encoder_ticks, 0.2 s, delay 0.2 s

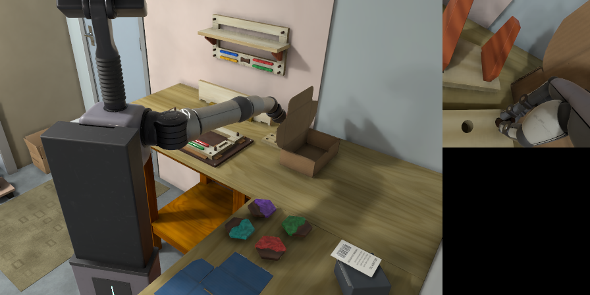R joints 90 44 50 36 -100 -54 82, 589 -535 918, 2 -6 -100, 26 -96 6, 2, tips 12 29 104, 20 40 105, 5 47 105, -8 35 48. Torso joints 827. Base. Camera -839 -465 1728, 84 14 -53, 17 -99 1
3075,2551,2620,2457,910,1431,2983,2,12,29,104,20,40,105,5,47,105,-8,35,48,827,0,0,2048

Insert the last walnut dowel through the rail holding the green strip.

3169,2604,2625,2570,855,1366,3003,1,13,37,102,20,41,105,5,42,103,-8,35,49,827,0,0,2048
